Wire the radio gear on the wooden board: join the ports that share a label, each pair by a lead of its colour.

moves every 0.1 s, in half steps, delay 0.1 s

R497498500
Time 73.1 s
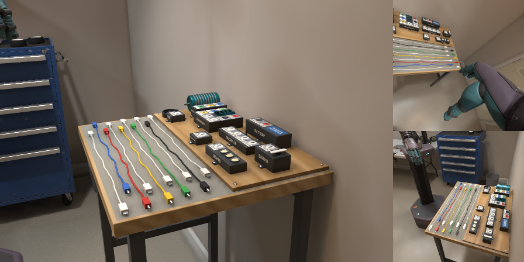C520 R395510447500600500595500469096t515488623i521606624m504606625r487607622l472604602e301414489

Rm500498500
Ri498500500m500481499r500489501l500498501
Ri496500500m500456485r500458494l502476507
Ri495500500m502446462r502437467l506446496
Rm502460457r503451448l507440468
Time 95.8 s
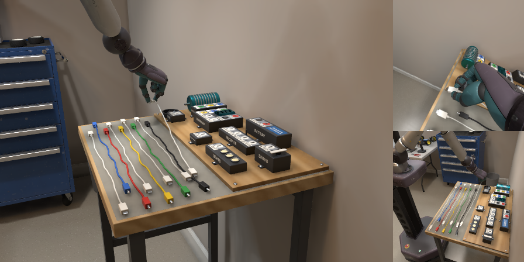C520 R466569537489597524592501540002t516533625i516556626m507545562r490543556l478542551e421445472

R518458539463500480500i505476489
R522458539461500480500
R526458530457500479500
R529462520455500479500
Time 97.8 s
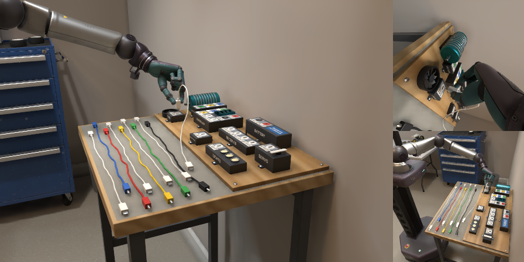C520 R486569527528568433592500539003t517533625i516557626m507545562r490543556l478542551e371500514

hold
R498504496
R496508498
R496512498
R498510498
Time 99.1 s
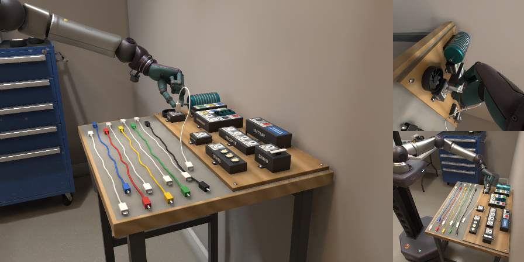C520 R486571528528568433592500539002t516534625i517557626m507545562r490543556l478542551e372502514

Rt503523491i504475489
Rt503521493i504478491
Rt503523491i503476489
Rt504524491i505475489
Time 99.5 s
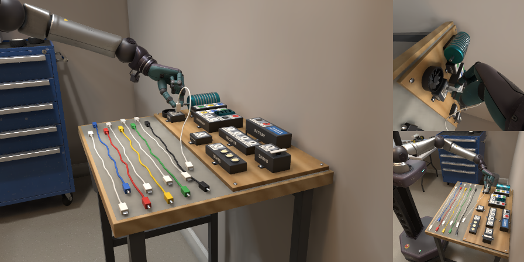C520 R486571527528568433592500539002t516534625i516557626m507545562r490543556l478542551e372502514

hold
R498500498500500498500
R494502498500498496500
R492504498502498496500
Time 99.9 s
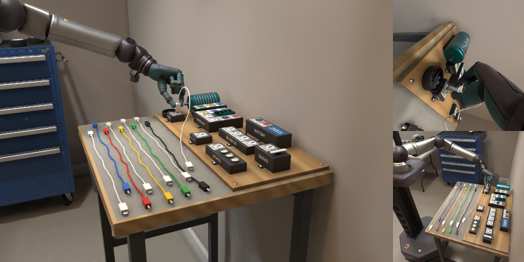C520 R485571528529568433592499539002t516534625i516557626m507545562r490543556l478542551e371502514

R492506498502506496500
R496506498502512496500
R496508498502512496500
R498508496504508494500
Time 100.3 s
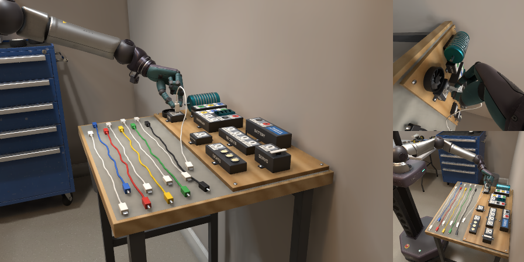C520 R485572528528568432593497536002t516534625i516557626m507545562r490543556l478542551e370504514

R496510496504508492500
R496512496504510492500
hold
R498512496502506498500
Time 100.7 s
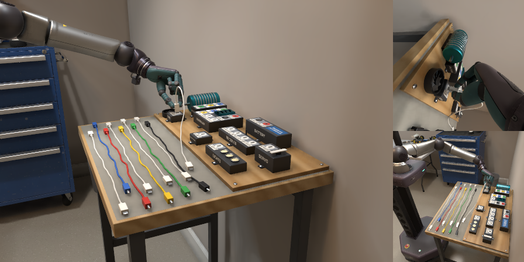C520 R484572528528568432595492531002t515534625i516557626m507545562r490543556l478542551e370507513

R498510494
hold
hold
R500510492502494502500
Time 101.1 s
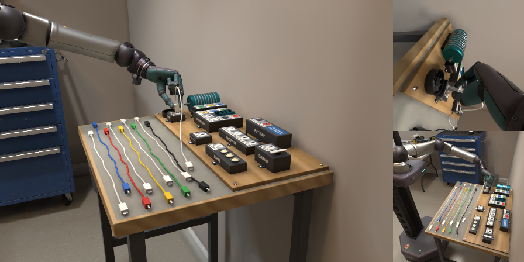C520 R484572528528568432595491530002t515534625i516557626m507545562r490543556l478542551e370508513

R500510492504488504500
R500512492506492502500
R500514492506502500500
R500514494504508498500
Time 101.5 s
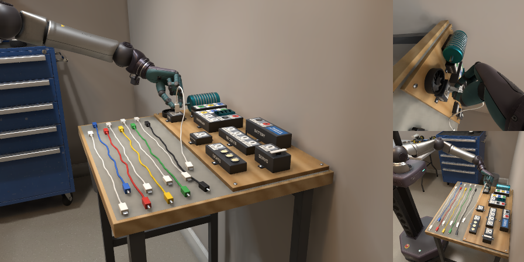C520 R485572528530569434594491534002t514534624i516557626m507545562r490543556l478542551e369507513

Rt507523491
hold
hold
hold
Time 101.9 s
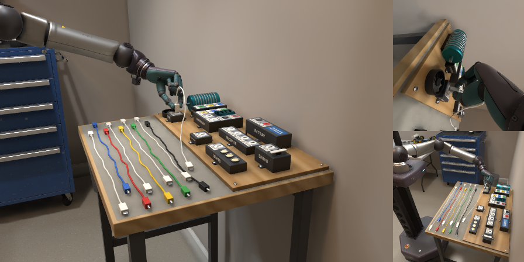C520 R485573528529569434595489531001t513535624i516557626m507545562r490543556l478542551e369508513

R500504496497490512500t509523492
R502500498493480520500t507517494i504481492
R502500498493482520500t502506498i501493498
Rt498499500i499501500
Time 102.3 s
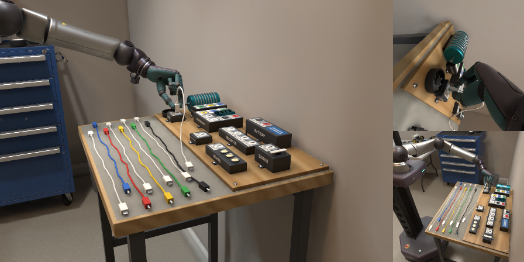C520 R485572528529570434593496536002t515534624i518557626m507545562r490543556l478542551e370505513

Rt498497500i497503500
R498500496500498502500t500495500i499504500
Rt501493500i499508499m500499505r500498503l500499504
Rt502496500i500506499m500499504r500499503l500499503
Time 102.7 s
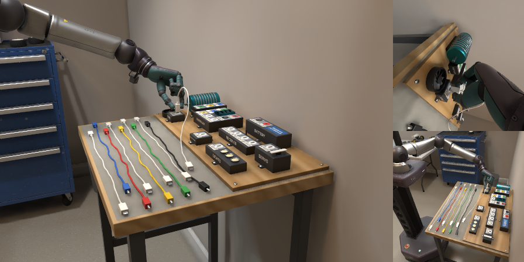C520 R485573528528570434592500539008t513530624i515561627m507545563r490543556l478542551e371502514

Rt502500500i500503499m500499508r500498506l501498506
R500496498i500499500m500500505r500499504l501499503
R500490496510500505500m500501504l500500503
R500480492521500509500m500500502r500500502l500500502
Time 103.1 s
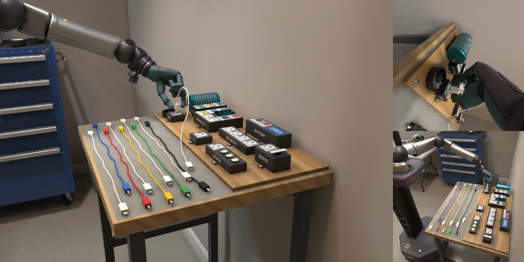C520 R485573528528571435592500539011t515529624i515565626m507544571r490541562l478540557e371501514

R499474490529500512500m499500502r500500502l501499502
R497472488533500514500m499500502r500500502l501500501e510422493
R499472490533500514500m500500502r500500502l500500501
R499472490533500514500l500500501
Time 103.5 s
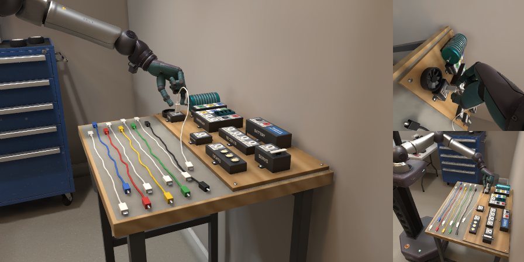C520 R485570527523581446592500539010t515529624i515565626m506544573r490541564l479539559e372492513

R500478492525500509500m500500501
Rr500499501
R498496496
hold
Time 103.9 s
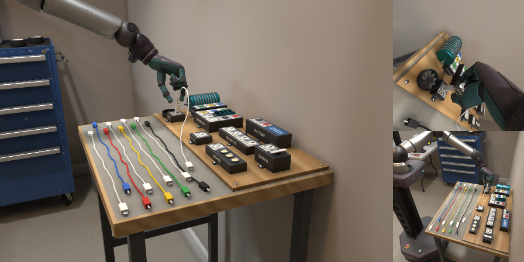C520 R484567527519588457592499539010t515529624i515565626m506544574r490540566l478539560e375481511

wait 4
R500498496
hold
hold
R504504496500500502500
R508508496
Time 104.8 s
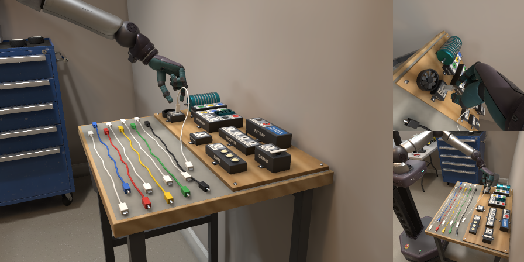C520 R484567527519588457592499539010t515529624i515565626m506544574r490540566l479539560e375480511

R508508496
hold
hold
hold
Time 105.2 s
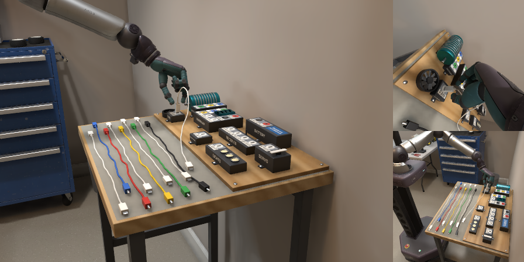C520 R486568526518588457592500539010t515529624i515565626m506544574r490540566l479539560e377481511

Rt500505500i501494500
hold
Rt500505500i501493500
Rt500504500i500493500
Rt500504500i500494500
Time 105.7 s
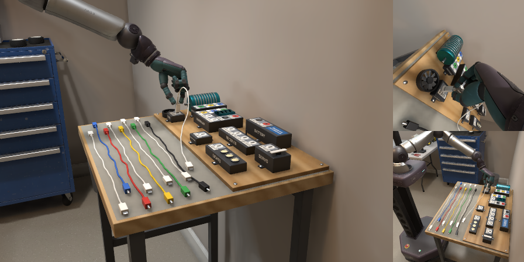C520 R486568527518588457592500539002t515534624i516558626m506544574r490540566l479539560e377481511

Rt500504500i501494499
Rt500505500
Rt500505498i501492497
Rt501514495i503483494m500500497r500500498l500500498
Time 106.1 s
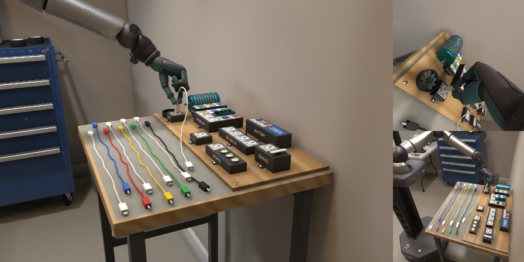C520 R486568527518588457592500539000t515537625i516554626m506544574r490540566l479539560e377481511

Rt503523490i505474488r500500497l501500497
R496500496t503525489i505472487m500500497r500500497
R494506494500500498500t503528487i504471484m500500497r500500497l501501497
R494506494t503521492i504478490m500500497r500500497
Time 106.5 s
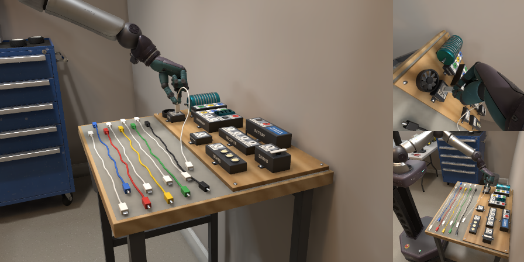C520 R486568527518588457592500539000t514538624i517551625m506544571r490540563l479539557e377481511

Rt503523491i504476489m500500497r500500497l500500498
Rt504526489i505474487m500500497r500500497l500500498
Rt505528487i506471484m500500497l500501498
Rt505530487i506471484m500500497r500501497l500501498
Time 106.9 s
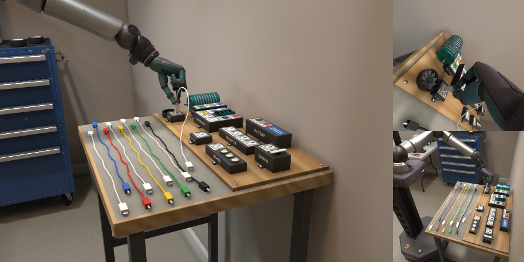C520 R485568526520588457592499539000t514537624i517551625m506544567r490540559l479540554e376481511

Rm500500497l500501498
R496506496502500500500m500501498
R496510496502500498500t505529487m500501498r500501499l500501499
R496516496504500496500
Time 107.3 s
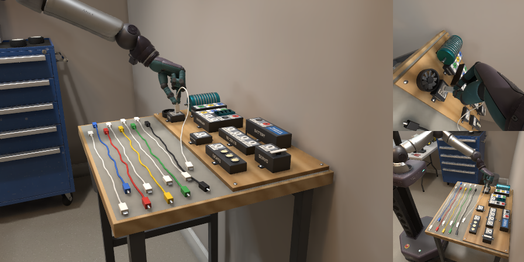C520 R485568527520588458592498539000t512538624i517550625m506545563r490541557l478541551e375482511

R494520494504492494500t506528488i506473486r499502499
R492524493504488494500t506522491i504478489
R489524491502494496500t506517494i503483493m500500502r500501501l500500501
R491526491500506498500t506511497i502489496m500500503r500500502l501499502
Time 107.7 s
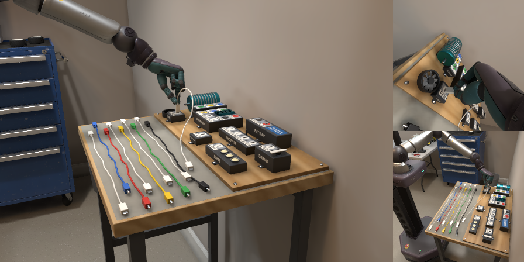C520 R485569527525588460590494543000t510539624i517550625m506545563r490542556l478542551e374482512

R494526492500510500500t506509497i502490496m500499504r500499503l501499503
Rt506512497i502488495m500499503
Rt506514496i502487495r500499502
hold
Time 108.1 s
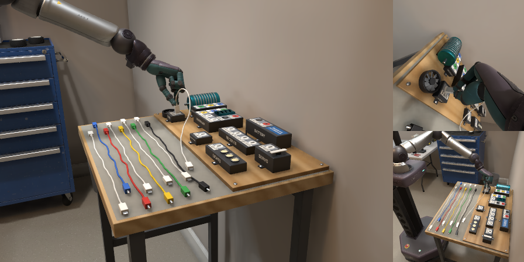C520 R485570527525588460591492540000t510537624i517548624m506544567r490542559l479541554e372485512

Rt506517495i503486494
Rt506518494i503485493
Rt506519494i503483493r500501499
Rt507519493i504481491
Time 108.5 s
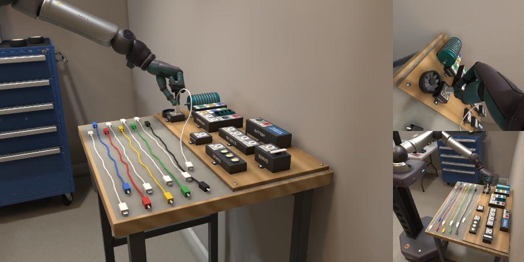C520 R485570527525588460591492540000t510539624i517550625m506544567r490541560l479541554e372485512

Rt507519493i504479490m500500499l500500499
R495516488
R495510490t507521492i504477489r500500499
R498506492t507520492i504478489
R498502494500500502500t506512496i502487495m500500502r500499502l500500501
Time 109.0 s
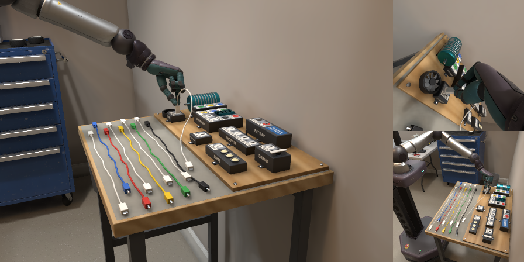C520 R485570527525588460591492540000t510540624i517551625m506544566r490542559l478541553e372485512

R498500494t505499499i499502499m500500506r500498503l501498503
R498496494t505492500i498511500m500500507r500497504l500499503
R496490496t505491501i498513500r500498503
R493474508t502492501i498512500r500500502l500500502
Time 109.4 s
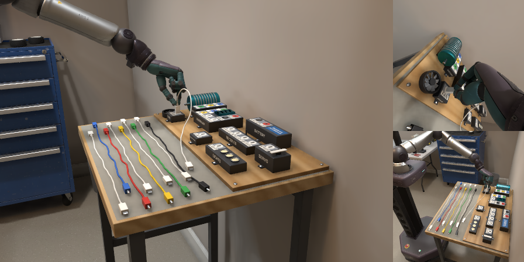C520 R485570527525588460591492540000t514538624i516554625m506543572r490540562l479539556e372484512

R485452523t500497500i499506500m500500501r500500502
R474424530498500498500i500501500r500501501l500500502
R465408514496502498500r500501501
R462412468494504498500r500501501l501500501
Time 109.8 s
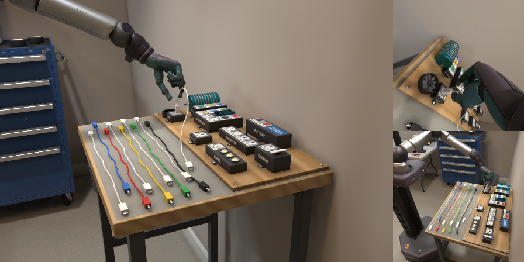C520 R483564530525588460591493540008t515531624i515564625m506544574r490539565l478539558e370481511

R467434418490506499500l501500501
R475462379488508499500r500500501
R486486363486508499500
R497502358484508499500
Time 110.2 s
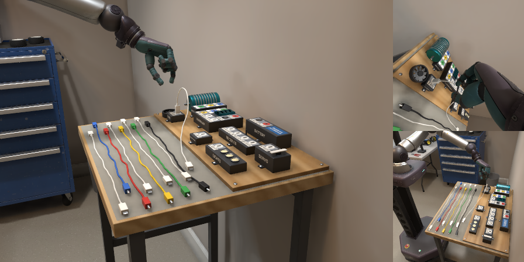C520 R477552521525586455592493538008t515531624i515564625m506544574r490540566l479539559e362472508

R509512355482508497500
R519520357482508497500
R527528358482508497500
R536532362482508499500
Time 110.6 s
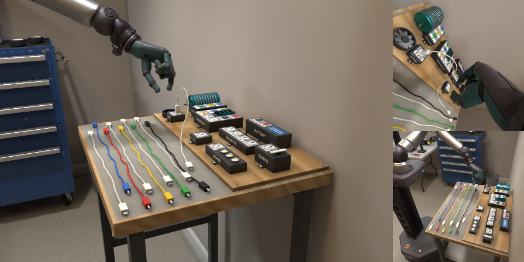C520 R478553498523581447594496534008t515531624i515564625m506544574r490540566l479539559e363470507

R542538365482508499500
R546542369482508499500
R548548371484508499500
R546556373486506499500
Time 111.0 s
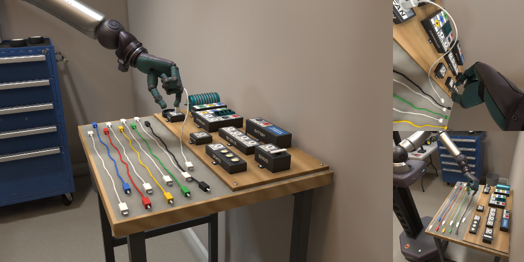C520 R484559476521575438595498530008t515531624i515564625m506544574r490540566l479539559e373473509

R543562381486506499500
R536566400488504499500
R527566422
R519558445
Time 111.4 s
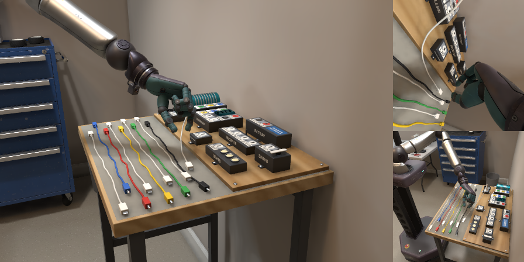C520 R492569455519569430596501527008t515531624i515564625m506544574r490540566l479539559e389485511

R510546463
R505528480
hold
hold
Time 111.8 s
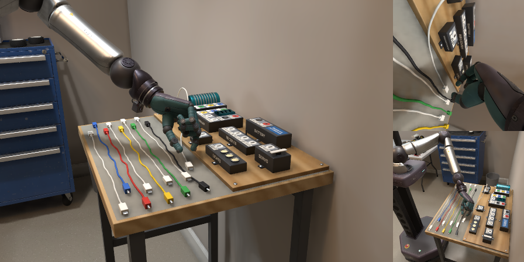C520 R494576449519568430596501526008t515531624i515564625m506544574r490540566l479539559e393490510

hold
R504514492500502500500
R507528488
R507538488498502498500
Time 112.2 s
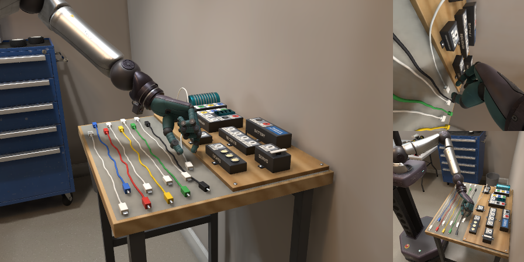C520 R494577449519569430596500526008t515531624i515564625m506544574r490540566l479539559e394491510

R504536492
R500528496
R500518498
R500512498502500500500
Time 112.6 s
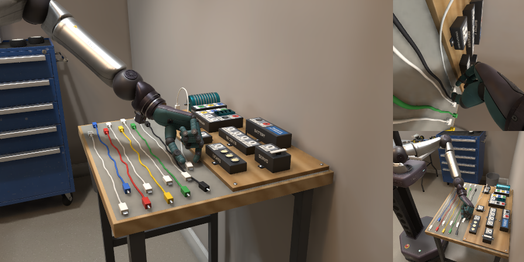C520 R495583448519568429597500526008t515531624i515564625m506544574r490540566l479539559e395498511

hold
hold
Rt502504500i500496500
hold
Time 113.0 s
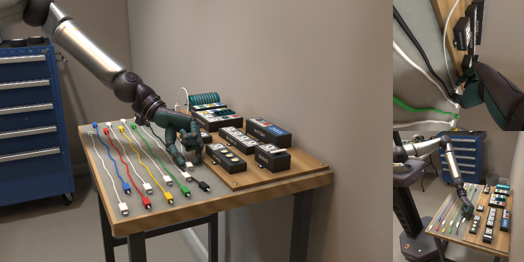C520 R495584448519568429597500525008t513530624i515563625m506544574r490540566l479539559e395499511

Ri501496500
Rt501503500i501495500
Rt501503500i501494500
Rt500499500
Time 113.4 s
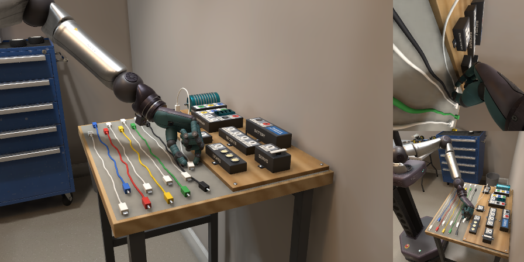C520 R496584448519568429597499526004t515534624i515561626m506544574r490540566l479539559e395499511

Rt501504499i501493498
Rt502513495i503485494m500500497r500500498l500500498
Rt502522492i504478490r500500497
Ri504476489m500500497r500500497l501500497
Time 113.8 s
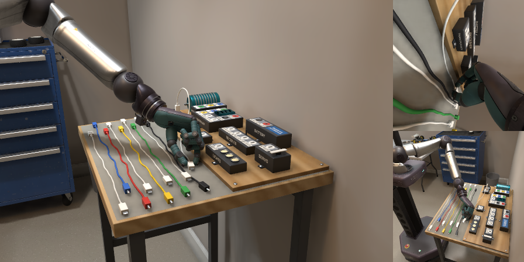C520 R496584448520568429597499526001t515536623i515560626m506544573r490540565l479539558e395499511

Rm500500497r500500497
Rm500500497r500500497l501500498
Rt504518493m500500497r500500497l500500498
Rm500500497r500500497l500500498
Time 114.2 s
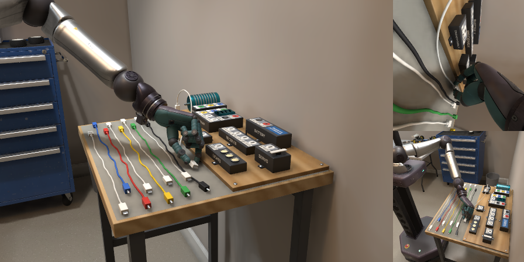C520 R497583447520568429597498525000t512539623i522560626m506544569r490540562l479539556e395499511

hold
Rm500500497r500501497l500501498
hold
Rt503509497i497486495m500500499r500500499l500500499
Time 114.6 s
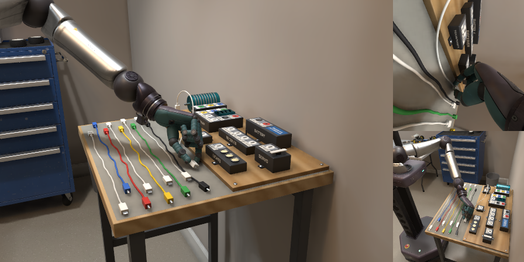C520 R497582447520567429597498525000t511539623i523559626m506544565r491540558l479540553e395499511

Rt500499500i500499500m500500502r500499502l500499501
Rt500498500i501502500m500500502
Rt500497500i503504500r500500501
Rt502493500i502506499m500500502r500500502l500500502
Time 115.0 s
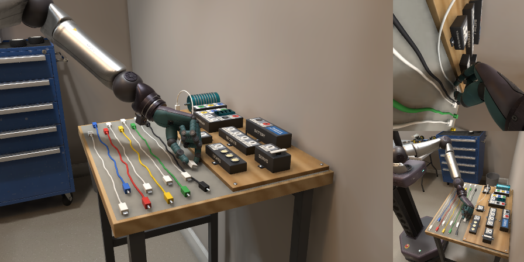C520 R496583447520568429597498525002t511536623i520562626m506544567r491539559l479539554e394500511

Rt503492501i499506500m500500505l501499502
Rt503494501i498506500m500500506r500500502l501499503
Rt502497501i496506501r500500502
R498498500i496505501m500500503l500500502
